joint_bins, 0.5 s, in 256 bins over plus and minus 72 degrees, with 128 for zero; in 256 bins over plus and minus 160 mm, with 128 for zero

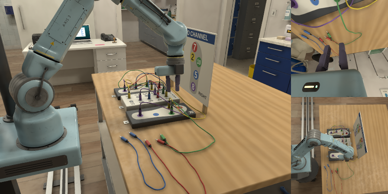R joints -21 32 -30 102 -8 58 69, 560 -38 169, -1 -17 -98, 100 -8 0, 23. Torso joints 516. Base. Camera 204 -741 480, 29 87 -41, 95 -32 0

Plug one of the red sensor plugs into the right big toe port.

164 124 150 134 145 130 72 83 128 128 128 128
